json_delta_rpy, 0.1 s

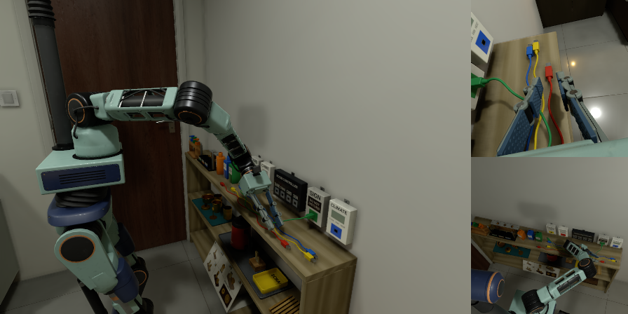R 537 -291 57, 8 -77 -64, -99 -11 1, 28. Base. Camera 113 -924 501, 39 88 -28, 91 -41 0

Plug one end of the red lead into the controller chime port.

{"arm": {"position": {"x": 1.7, "y": -9.0, "z": -6.7}, "rotation": {"roll": 0.4, "pitch": 0.1, "yaw": -1.2}}}
